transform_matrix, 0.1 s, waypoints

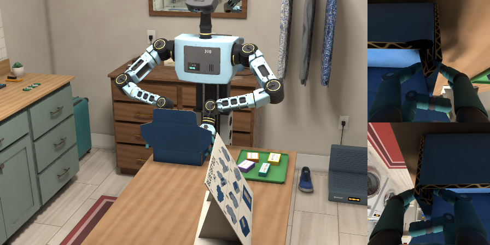R 493 -99 902, 57 4 -82, -8 100 0, 7, tips 19 -12 130, 19 11 128, -19 -19 81, -19 -49 131. L 482 120 905, 58 -1 -81, -5 100 -5, 17, tips 20 15 132, 19 -18 129, -19 24 83, -19 48 131. Base. Camera 2437 726 1842, -88 -31 -36, -33 94 -1
right matrix: -0.816 -0.076 0.573 0.493 -0.062 0.997 0.045 -0.099 -0.575 0.001 -0.818 0.902; gripper: 0.007; thumb: 0.019 -0.012 0.130; index: 0.019 0.011 0.128; middle: -0.019 -0.019 0.081; ring: -0.019 -0.049 0.131
left matrix: -0.810 -0.047 0.584 0.482 -0.065 0.998 -0.011 0.120 -0.582 -0.047 -0.812 0.905; gripper: 0.017; thumb: 0.020 0.015 0.132; index: 0.019 -0.018 0.129; middle: -0.019 0.024 0.083; ring: -0.019 0.048 0.131
base: 0.000 0.000 0.000

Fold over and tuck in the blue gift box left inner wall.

right matrix: -0.820 -0.076 0.567 0.493 -0.063 0.997 0.043 -0.097 -0.569 0.000 -0.823 0.893; gripper: 0.001; thumb: 0.019 -0.002 0.126; index: 0.019 0.006 0.125; middle: -0.019 -0.015 0.093
left matrix: -0.816 -0.078 0.573 0.482 -0.073 0.997 0.031 0.119 -0.573 -0.017 -0.819 0.889; gripper: 0.000; thumb: 0.017 0.009 0.129; index: 0.019 -0.014 0.128; middle: -0.019 0.018 0.086
